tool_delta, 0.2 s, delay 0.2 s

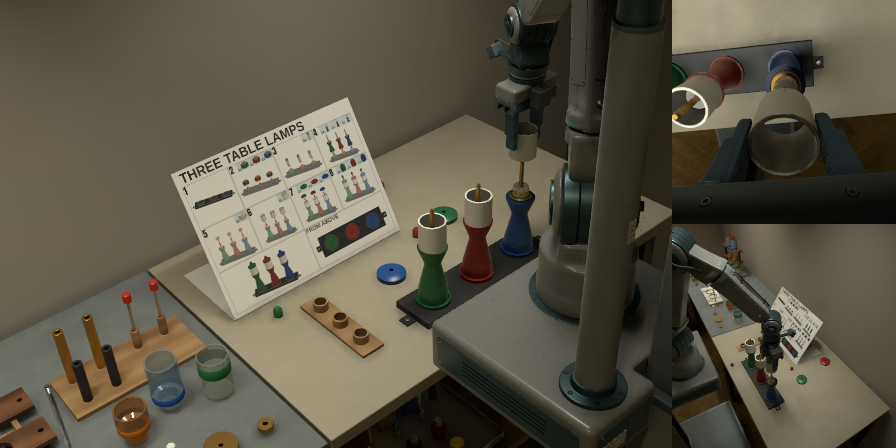R 283 847 1447, -1 100 0, 79 1 61, 50. Base. Camera 1899, -4 57 82, 100 7 0

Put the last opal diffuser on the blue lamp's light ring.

R500500512500500500496 B500500500
